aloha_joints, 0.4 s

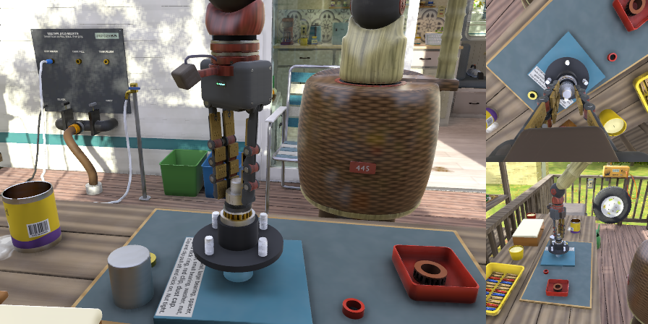R joints 17 28 29 81 1 43 -169, 635 -184 175, 0 0 -100, 47 88 1, 31. Torso joints 266. Camera 1137 -26 400, -90 -27 -34, -28 96 -1
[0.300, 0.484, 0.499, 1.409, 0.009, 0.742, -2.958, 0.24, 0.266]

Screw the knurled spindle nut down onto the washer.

[0.300, 0.487, 0.501, 1.406, 0.005, 0.739, -2.241, 0.16, 0.266]
